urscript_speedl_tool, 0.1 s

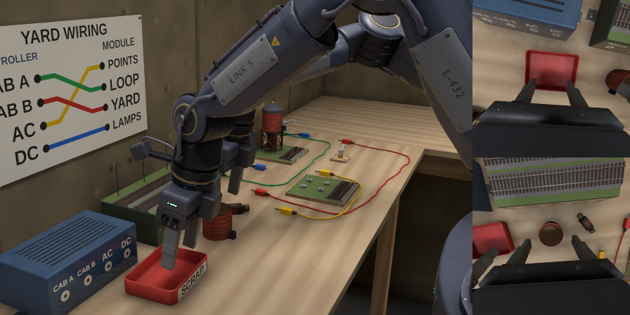R -25 374 858, -15 99 8, 47 0 88, 83. L -86 394 695, -19 98 7, 37 0 93, 61. Base. Camera 454, 0 33 94, 100 0 0

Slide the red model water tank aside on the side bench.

speedl(in_tool([-0.002, 0.000, 0.102, 0.00, 0.00, 0.00]), a=5) # right
rq_move(63) # right
speedl(in_tool([-0.025, -0.001, 0.075, 0.00, 0.00, 0.00]), a=5) # left
rq_move(114) # left
set_base([0.000, 0.000, 0.00])
